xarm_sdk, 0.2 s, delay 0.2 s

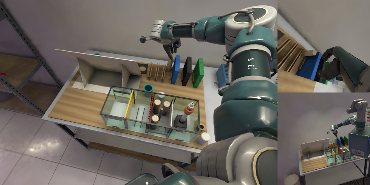R 578 -501 200, -33 -30 -90, 67 -74 0, 45, tips 15 17 124, 24 77 126, 6 76 125, -10 41 66, -21 39 60. Base. Head -28 54. Camera 118 -40 707, 51 -27 -82, -47 -88 0
arm.set_servo_cartesian([578.1, -500.6, 200.2, -179.9, 26.3, 42.4])
arm.set_gripper_position(400)
arm.move_thumb(14.8, 16.6, 124.3)
arm.move_index(24.1, 77.2, 125.7)
arm.move_middle(5.8, 76.5, 125.1)
arm.move_ring(-9.6, 40.5, 65.6)
arm.move_little(-21.3, 38.7, 59.8)
base.move(0.0, 0.0, 0.0)
head.move(-28.1, 54.4)

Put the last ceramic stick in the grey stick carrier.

arm.set_servo_cartesian([628.3, -540.3, 170.4, -180.0, 31.4, 54.4])
arm.set_gripper_position(405)
arm.move_thumb(14.5, 16.4, 124.3)
arm.move_index(24.1, 77.0, 125.7)
arm.move_ring(-9.6, 40.5, 64.7)
arm.move_little(-21.1, 38.6, 59.8)
base.move(0.1, 0.1, 0.0)
